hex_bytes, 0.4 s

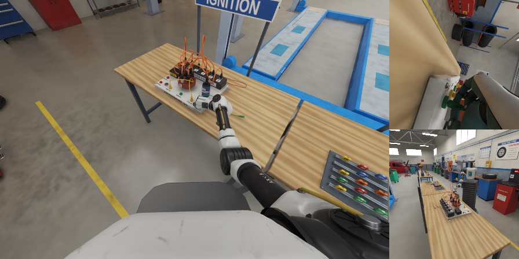R 37 612 628, -8 46 88, -100 0 -9, 0, tips 17 40 105, 18 61 108, 6 45 63, -10 43 56, -22 42 51. Base. Head -1 55. Camera 664, 0 83 55, 100 0 0

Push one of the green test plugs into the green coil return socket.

84E7DB81A800800800FFF7F97F7816800800800800800800800800800800800800800800800800800
